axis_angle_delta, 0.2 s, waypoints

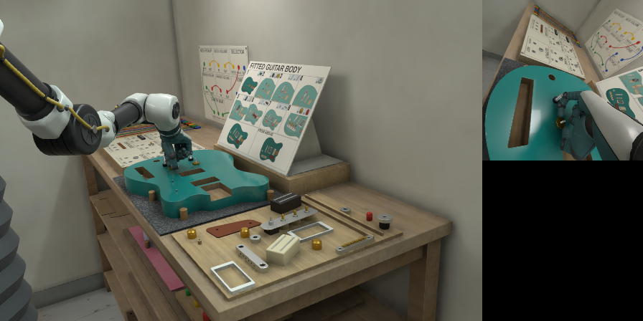R 648 -223 892, 0 0 -100, 99 17 0, 3, tips 7 34 106, 29 59 108, 7 45 75, -10 41 67, -21 40 60. Base. Camera -462 -683 1272, 93 22 -30, 21 -98 -7

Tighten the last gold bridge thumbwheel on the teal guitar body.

position: -0.1 0.1 -0.1; rotation: -0.53 0.27 0.81 0.2; gripper: 0.0; thumb: 0.4 0.4 -0.1; index: -0.3 -0.5 -0.2; middle: 0.0 0.0 0.0; ring: 0.0 0.0 -0.1; little: 0.0 0.0 0.0
base: 0.0 0.0 0.0
